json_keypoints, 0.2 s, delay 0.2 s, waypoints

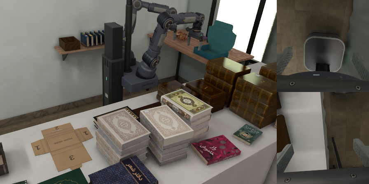R 377 -322 1075, 0 0 -100, 0 100 0, 110. L 443 46 1035, 0 0 -100, 0 -100 0, 110. Base. Camera -1058 -1656 1717, 50 71 -49, 83 -55 5
{"right": {"points": [377.7, -322.1, 1194.8, 377.4, -387.0, 1074.7, 377.5, -257.0, 1074.8]}, "left": {"points": [443.4, 46.1, 1154.9, 443.1, -18.7, 1034.8, 443.1, 111.3, 1035.0]}, "base": [0.0, 0.0, 0.000]}

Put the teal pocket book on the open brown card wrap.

{"right": {"points": [377.4, -322.4, 1194.7, 377.2, -387.3, 1074.7, 377.2, -257.3, 1074.8]}, "left": {"points": [443.4, 46.1, 1154.9, 443.3, -18.8, 1034.8, 443.3, 111.2, 1034.9]}, "base": [11.9, -2.9, 0.000]}
